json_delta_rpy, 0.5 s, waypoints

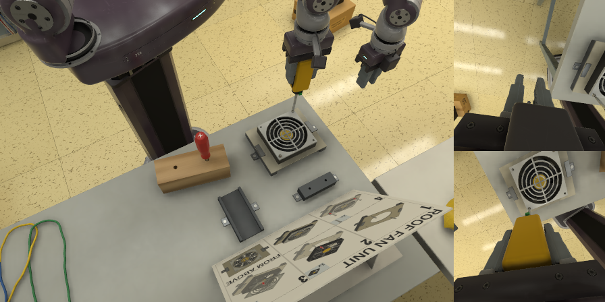R 366 192 214, 1 1 -100, -49 -87 -1, 46. L 470 352 142, 1 0 -100, -30 -95 0, 20. Base. Camera 642 -280 821, -36 29 -88, 69 72 -5

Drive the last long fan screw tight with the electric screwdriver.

{"right": {"position": {"x": -0.9, "y": 0.0, "z": -3.8}, "grip": 0.38}, "left": {"position": {"x": 0.7, "y": 0.3, "z": -0.3}, "rotation": {"roll": 0.0, "pitch": 0.1, "yaw": 0.0}}, "base": {"forward": 0.0, "left": -0.1, "turn_left": 0.0}}
